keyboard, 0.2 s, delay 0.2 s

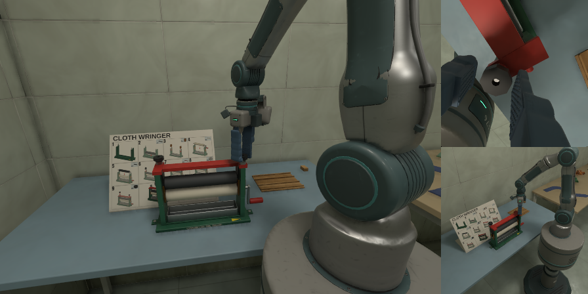R 78 244 626, 0 100 -1, 63 0 78, 42. Base. Camera 481, -1 33 95, 100 2 0

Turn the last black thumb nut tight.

> a8 q24
